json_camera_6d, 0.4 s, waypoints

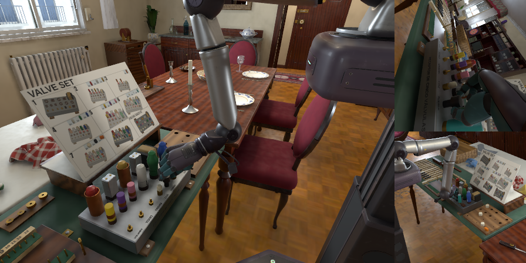R -94 140 685, -56 60 57, -69 5 -73, 13, tips 14 26 125, 15 65 126, 6 44 74, -10 40 66, -21 39 59. Base. Camera 558, 2 -87 -49
{"arm": {"position": [-0.094, 0.140, 0.685], "rotation": [0.464, 0.797, -0.387, -0.686, 0.047, -0.727], "gripper": 0.013, "thumb": [0.014, 0.026, 0.125], "index": [0.015, 0.065, 0.126], "middle": [0.006, 0.044, 0.074], "ring": [-0.010, 0.040, 0.066], "little": [-0.021, 0.039, 0.059]}, "base": [0.000, 0.000, 0.000]}

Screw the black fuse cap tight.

{"arm": {"position": [-0.094, 0.141, 0.683], "rotation": [-0.017, 0.857, -0.515, -0.934, -0.198, -0.298], "gripper": 0.000, "thumb": [0.016, 0.036, 0.122], "index": [0.016, 0.056, 0.123], "middle": [0.006, 0.044, 0.071], "ring": [-0.010, 0.040, 0.062], "little": [-0.021, 0.039, 0.056]}, "base": [0.000, 0.000, 0.000]}
